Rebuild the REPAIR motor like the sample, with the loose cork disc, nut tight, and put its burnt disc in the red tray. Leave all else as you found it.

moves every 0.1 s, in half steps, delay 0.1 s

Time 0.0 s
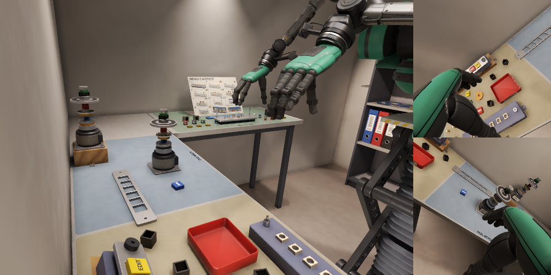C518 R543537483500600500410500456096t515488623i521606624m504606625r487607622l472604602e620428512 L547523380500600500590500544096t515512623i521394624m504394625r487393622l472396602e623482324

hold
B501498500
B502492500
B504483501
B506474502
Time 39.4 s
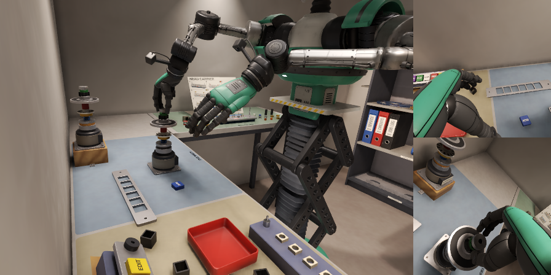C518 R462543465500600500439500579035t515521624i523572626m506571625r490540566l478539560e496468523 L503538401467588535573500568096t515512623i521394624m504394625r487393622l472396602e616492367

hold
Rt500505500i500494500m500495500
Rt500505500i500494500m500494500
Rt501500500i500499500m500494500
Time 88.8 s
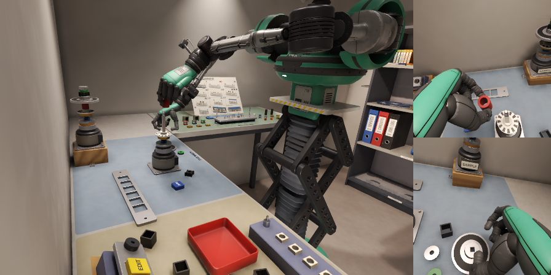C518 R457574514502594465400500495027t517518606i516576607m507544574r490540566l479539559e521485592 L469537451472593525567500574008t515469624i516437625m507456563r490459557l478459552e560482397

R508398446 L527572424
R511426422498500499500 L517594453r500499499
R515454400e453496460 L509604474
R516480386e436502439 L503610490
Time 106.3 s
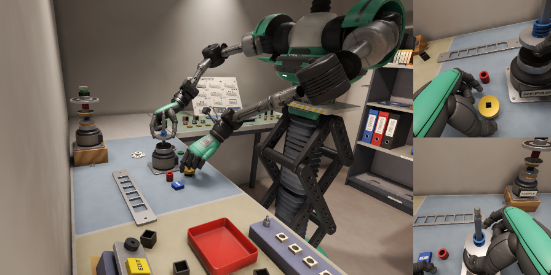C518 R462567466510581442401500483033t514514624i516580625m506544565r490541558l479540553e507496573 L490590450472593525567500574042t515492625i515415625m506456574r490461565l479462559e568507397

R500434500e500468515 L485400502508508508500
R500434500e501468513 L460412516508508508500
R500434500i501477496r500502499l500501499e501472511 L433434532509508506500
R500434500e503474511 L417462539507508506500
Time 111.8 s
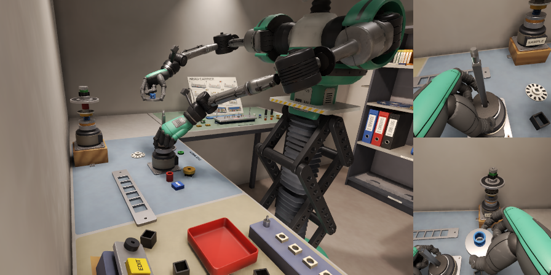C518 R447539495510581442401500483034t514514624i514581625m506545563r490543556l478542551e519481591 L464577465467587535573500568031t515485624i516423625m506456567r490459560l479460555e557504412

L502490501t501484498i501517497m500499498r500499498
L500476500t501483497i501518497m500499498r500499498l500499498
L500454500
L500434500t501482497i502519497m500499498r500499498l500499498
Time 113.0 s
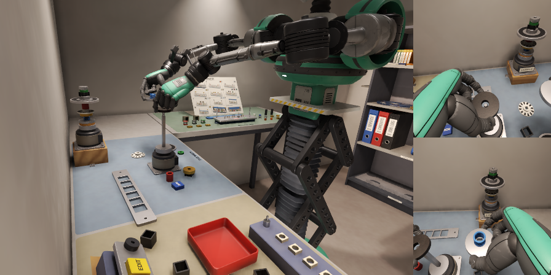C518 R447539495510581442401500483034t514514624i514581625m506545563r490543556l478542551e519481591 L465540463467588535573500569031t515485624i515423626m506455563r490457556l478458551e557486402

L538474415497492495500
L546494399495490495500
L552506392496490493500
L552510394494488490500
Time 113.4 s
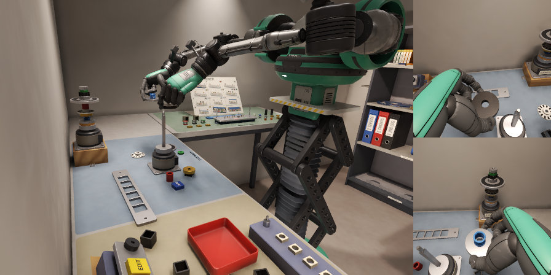C518 R447539495510581442401500483034t514514624i514581625m506545563r490543556l478542551e519481591 L474537444468590530568499573031t515485624i515423626m506455563r490457556l478458551e567482389

L550516393494488490500
L549524395494488492500
L549532397494488492500
L546540399494488492500
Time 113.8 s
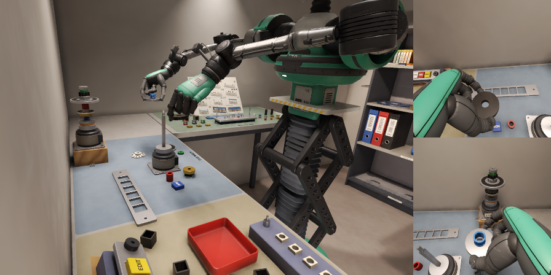C518 R447539495510581442401500483034t514514624i514581625m506545563r490543556l478542551e519481591 L484542423471593524561498579031t515485624i515423626m506455563r490457556l478458551e579482378

L546544401494486492500
L548548401494486490500
L547548403494488490500
L545548402494488492500
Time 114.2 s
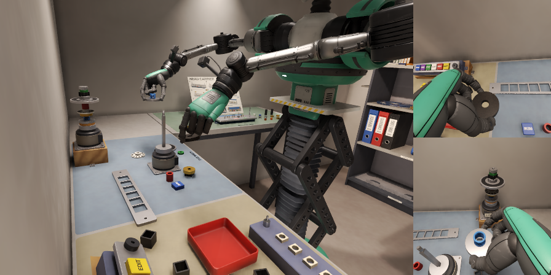C518 R447539495510581442401500483034t514514624i514581625m506545563r490543556l478542551e519481591 L494552403475595518554498584031t515485624i515423626m506455563r490457556l478458551e591484372

L545548402494486492500
L545548402494486492500
L545548402494486492500e539502488
L545546402494486492500
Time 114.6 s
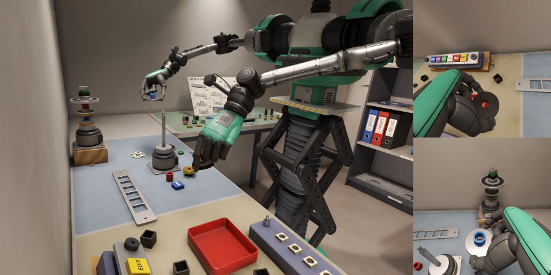C518 R447539495510581442401500483034t514514624i514581625m506545563r490543556l478542551e519481591 L503562383479597512546499589031t515485624i515423626m506455563r490457556l478458551e600486369

L544544406494488492500
L541542412494488492500
L533534432496490493500
L521522454497494495500
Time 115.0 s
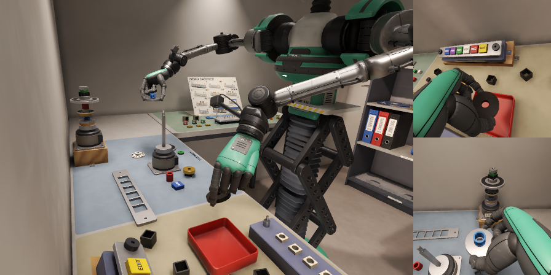C518 R447539495510581442401500483034t514514624i514581625m506545563r490543556l478542551e519481591 L511570365483598508538499592031t515485624i515423626m506455563r490457556l478458551e605487368

L510510478
L504502493
hold
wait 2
L499514502t499483497m500500499
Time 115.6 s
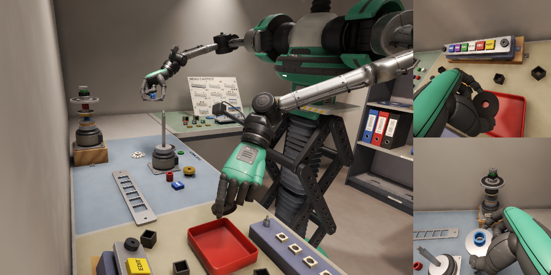C518 R447539495510581442401500483034t514514624i514581625m506545563r490543556l478542551e519481591 L513572362484598507537500593031t515485624i515423626m506455563r490457556l478458551e606487368

L499532502500498500500
L499554502
L499566502499498502500t501482497
L501574502
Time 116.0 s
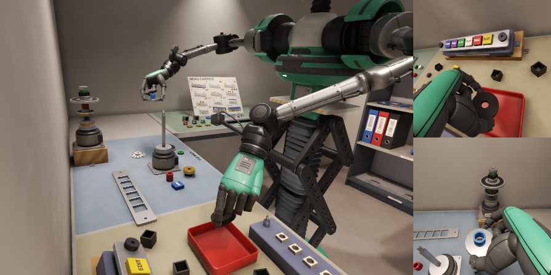C518 R447539495510581442401500483034t514514624i514581625m506545563r490543556l478542551e519481591 L512581363484598507536500593032t513485624i515423626m506455562r490457556l478458551e603492369

L501572502500498500500
L500556500
L500540500
L500526500t503482497
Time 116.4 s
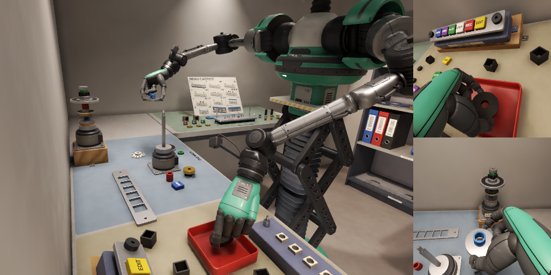C518 R447539495510581442401500483034t514514624i514581625m506545563r490543556l478542551e519481591 L512593363484598507536500593032t513485624i515423626m506455562r490457556l478458551e599497372

L500516500
L500508500
hold
hold
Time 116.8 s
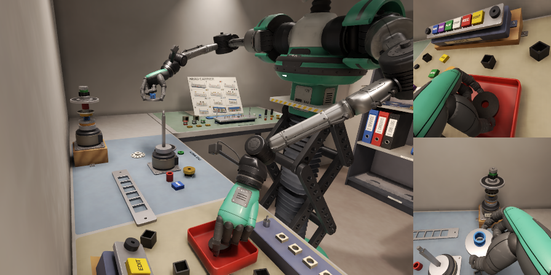C518 R447539495510581442401500483034t514514624i514581625m506545563r490543556l478542551e519481591 L512596363484598506536500593032t515485624i515423626m506455562r490457556l478458551e598499372

hold
Lt500491499i501509499
Lt499500500i500501500
Lt500501500i500499500
Lt500501500i500498500
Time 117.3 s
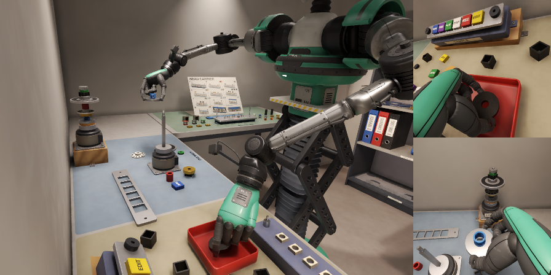C518 R447539495510581442401500483034t514514624i514581625m506545563r490543556l478542551e519481591 L512596363484598506536500593034t515487624i515422626m506455562r490457556l478458551e598499372

Lt500502500i500498500
Lt500502500i500498500
Lt500506500i500494500m500501504r500501502l501502502
Lt500504500m500502507r500502506l500501503
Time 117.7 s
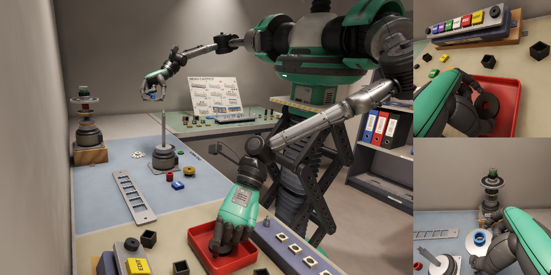C518 R447539495510581442401500483034t514514624i514581625m506545563r490543556l478542551e519481591 L512596363484598506536500593038t515490624i515418626m506455563r490458557l478458551e598499372

Lt500502500m500501508l501502506
Lm500501507l500500504
Lm500500505r500500502l500501502
Lr500500502l500500502
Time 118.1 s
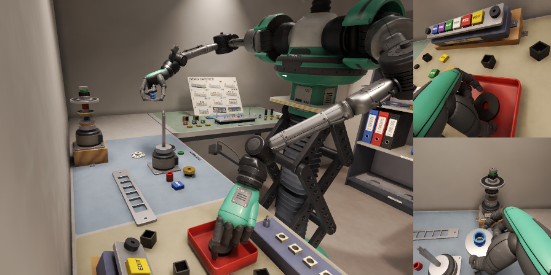C518 R447539495510581442401500483034t514514624i514581625m506545563r490543556l478542551e519481591 L512596363484598506536500593041t515492624i515414626m506457572r490459562l478460556e598499372

hold
Lm500500501r500500502
L502490501r500500502l500500501
L502474501e504480493
L501450498
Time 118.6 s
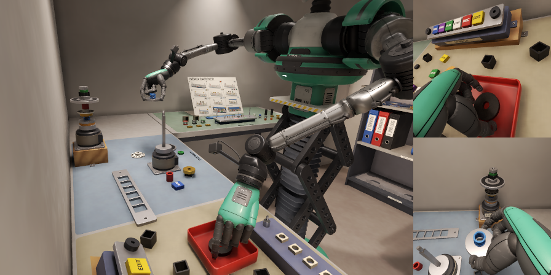C518 R447539495510581442401500483034t514514624i514581625m506545563r490543556l478542551e519481591 L512594363484598506536500593041t515492624i515414626m506457574r490460565l478460559e599497372

L501428498l500501501
L506422485501498502500
L516426463502494509500
L530448436503490513500l501500500
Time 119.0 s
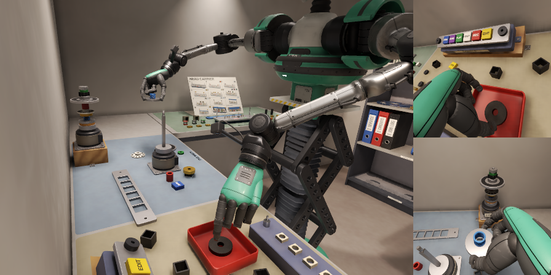C518 R447539495510581442401500483034t514514624i514581625m506545563r490543556l478542551e519481591 L514579360481598506534500594041t515492624i515414626m506457574r490460566l478461559e605490368

L538474413505486518500
L544496400507484521500
L545502396506484522500
L543504396504484522500
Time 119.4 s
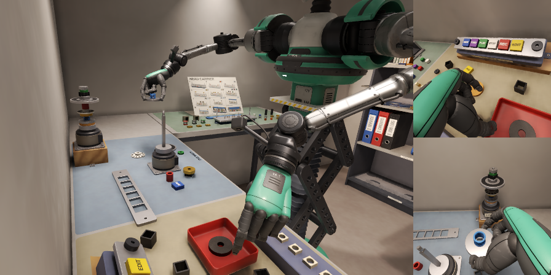C518 R447539495510581442401500483034t514514624i514581625m506545563r490543556l478542551e519481591 L521576341467594508524501597041t515492624i515414626m506457574r490460566l479461559e617489366

L543506396504484522500
L531520409505486520500
L511542428504488518500
L491554456501492511500
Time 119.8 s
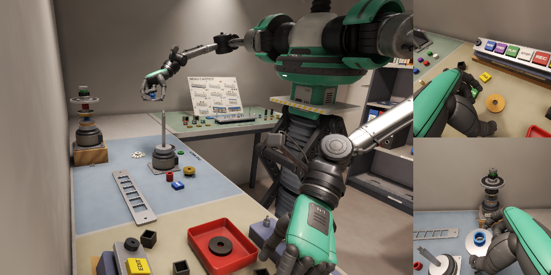C518 R447539495510581442401500483034t514514624i514581625m506545563r490543556l478542551e519481591 L527580323454589507514500599041t515492624i515414626m506457574r490460566l479461559e620492367

L483550479e456528509
L483530495499498502500e467516506
L491512502
hold
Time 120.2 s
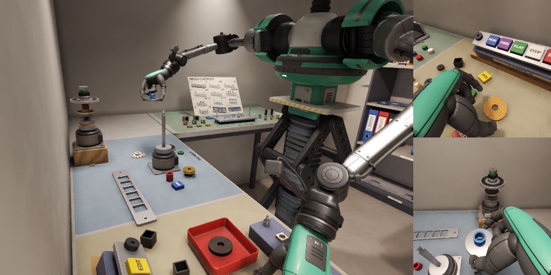C518 R447540495510581442401500483034t514514624i514581625m506545563r490543556l478542551e519482591 L524587320452587506512500599041t515492624i515414626m506457574r490460566l479461559e614496368

hold
hold
L492516500
L482534499
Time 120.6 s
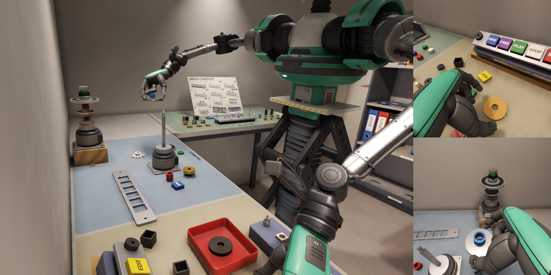C518 R447539495510581442401500483034t514514624i514581625m506545563r490543556l478542551e519481591 L524588320452587506512500599041t515492624i515414626m506457574r490460566l479461559e613496368

L477544502
L479540501
L484532500
L489522501
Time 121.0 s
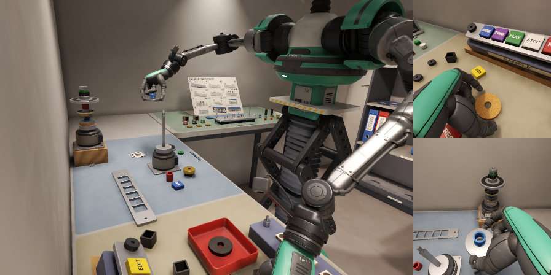C518 R447539495510581442401500483034t514514624i514581625m506545563r490543556l478542551e519482591 L519596320452587506512500599041t515492624i515414626m506457574r490460566l479461559e605503371

hold
hold
L498504499
hold
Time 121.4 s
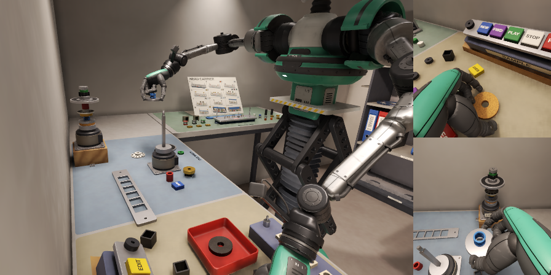C518 R447539495510581442401500483034t514514624i514581625m506545563r490543556l478542551e519481591 L519597320452587506512500599041t515492624i515414626m506457574r490460566l479461559e604504372

hold
hold
L499502502t500495500i501504500
L499500502i500504500
Lt500495500i500504500
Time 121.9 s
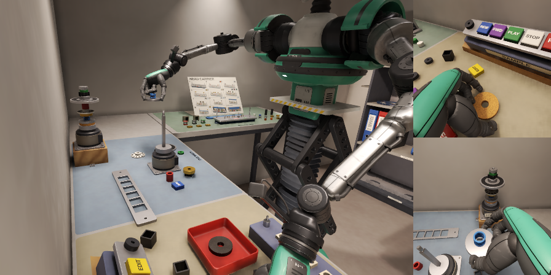C518 R447539495510581442401500483034t514514624i514581625m506545563r490543556l478542551e519482591 L519597320452587506512500599038t516490624i515417626m506457574r490460566l479461559e604503372

Lt500496500i500504500
Lt499496500i500504500
Li500505500
Lt499496500i500505500
L501500498t499498500i500503500
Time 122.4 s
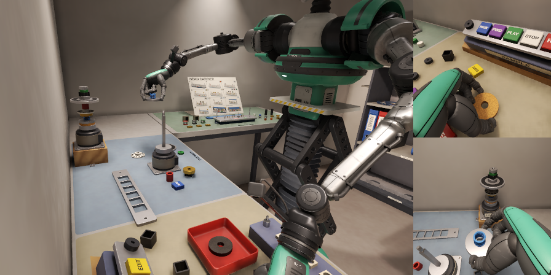C518 R447539495510581442401500483034t514514624i514581625m506545563r490543556l478542551e519482591 L518597320452587506512500599033t516487624i515422626m506457574r490460566l479461559e604504372

Lt500493499i501507499m500500497r500500498l500500498
Lr500500497
Lt500491499i501508499m500500497l501500497
Lm500500497r500500497
Lm500500497r500500497l501500498
L500498500m500500497l500500498
L500490500m500500497r500500497l500500498
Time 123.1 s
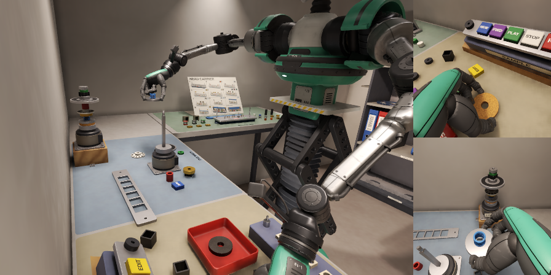C518 R447539495510581442401500483034t514514624i514581625m506545563r490543556l478542551e519482591 L518597320452587506512500599032t516487624i515423625m506457569r491460561l480461556e604503372

L500476500
L500454500m500500497r499499498l500499498
L501434504
L495418517500502500500
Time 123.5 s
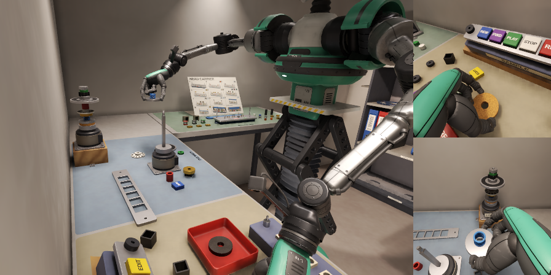C518 R447539495510581442401500483034t514514624i514581625m506545563r490543556l478542551e519482591 L518591320452587506512500599032t516486624i515423625m506456566r490459559l479460553e608498369

L486414538500506500500i500507499m500499499r500499499l500499499
L473428567502510501500e524460488
L465448592502512501500e512472493
L461462605500512500500e499486498
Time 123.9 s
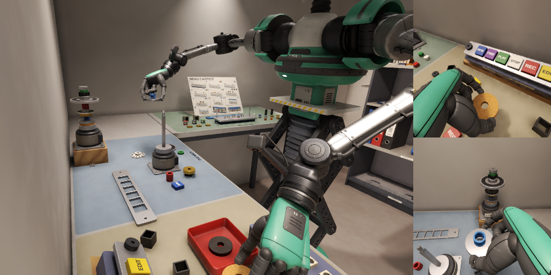C518 R447539495510581442401500483034t514514624i514581625m506545563r490543556l478542551e519482591 L515576330452587508516500599032t516486624i515423625m506456564r490458558l478459552e614490367

L460466607500514500500e496490499
L460466607500514500500e485492500
L461468605500514500500
L459466605502514501500
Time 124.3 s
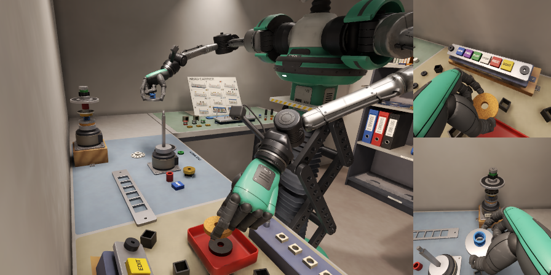C518 R447539495510581442401500483034t514514624i514581625m506545563r490543556l478542551e519482591 L507569351453587512525501597033t516486624i515423625m506456564r490458558l478459552e612489367

L461468605502514501500
L460466607500514500500
L461466605500512500500
L459464605500512500500e449492511
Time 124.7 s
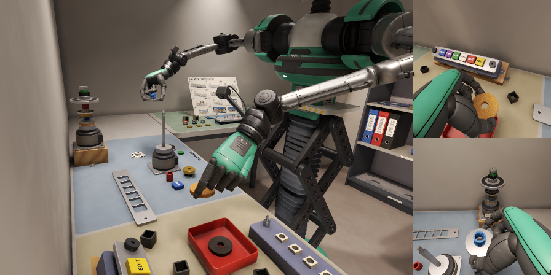C518 R447539495510581442401500483034t514514624i514581625m506545563r490543556l478542551e519482591 L499562373454587516534501594033t516486624i515423625m506456564r490458558l478459552e605489368

L461466605502514501500e449492513
L460466607500514500500e446494516
L461466605500514500500e440494521
L460466607500514500500
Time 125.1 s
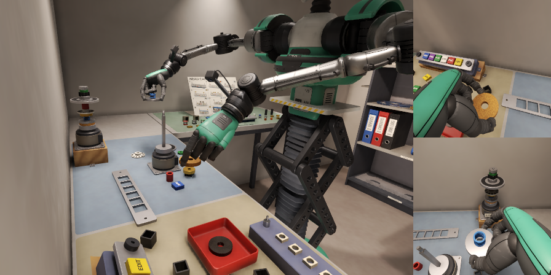C518 R447539495510581442401500483034t514514624i514581625m506545563r490543556l478542551e519481591 L491555394456587520542500591033t516486624i515423625m506456564r490458558l478459552e594487371

L461466605502514501500
L461466605502514501500
L461466605500512500500
L463468606500514500500
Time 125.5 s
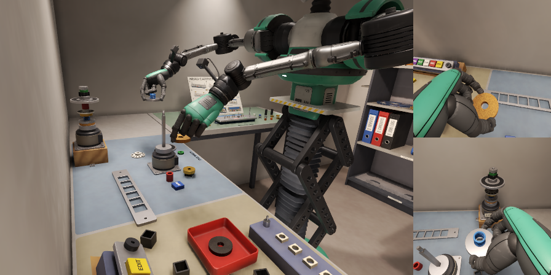C518 R447539495510581442401500483034t514514624i514581625m506545563r490543556l478542551e519481591 L483548416458587525551500586032t516486624i515423625m506456564r490458558l478459552e581486377

L464468608500516500500
L466472609500520500500
L468476611500522500500
L471480606500524500500
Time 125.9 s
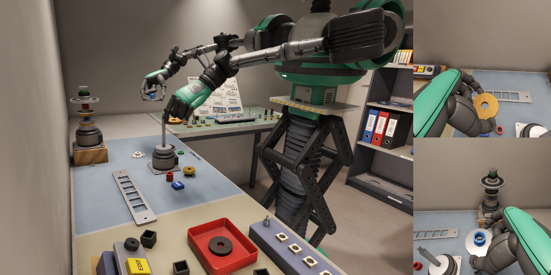C518 R447539495510581442401500483034t514514624i514581625m506545563r490543556l478542551e519481591 L475543438462588529561500579032t516486624i515423625m506456564r490458558l478459552e569486387

L478484598500524500500
L483488576502520501500
L490492553502514501500
L495496526
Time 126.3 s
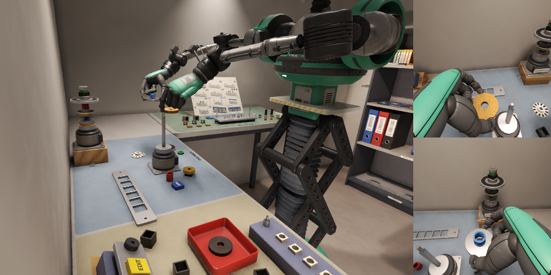C518 R447539495510581442401500483034t514514624i514581625m506545563r490543556l478542551e519481591 L471540455466588534571500570032t516486624i515423625m506456564r490458558l478459552e563485394

hold
hold
hold
hold
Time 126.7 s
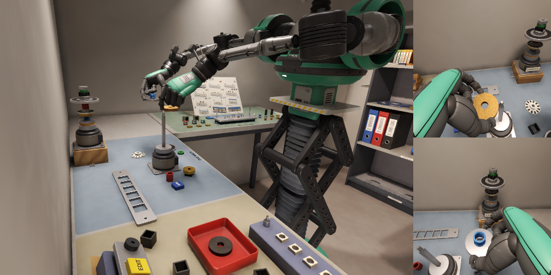C518 R447539495510581442401500483034t514514624i514581625m506545563r490543556l478542551e519481591 L470540458467587536573500568032t516486624i515423625m506456564r490458558l478459552e562485395

L491498510
L480498519
L471500531
L468502535
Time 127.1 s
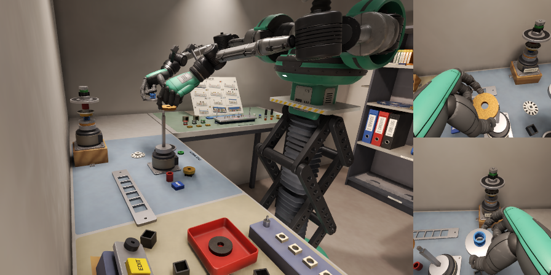C518 R447539495510581442401500483034t514514624i514581625m506545563r490543556l478542551e519481591 L467540462467587536573500568032t516486624i515423625m506456564r490458558l478459552e559485399

L476510527
L489518511
L498524501
L501524498
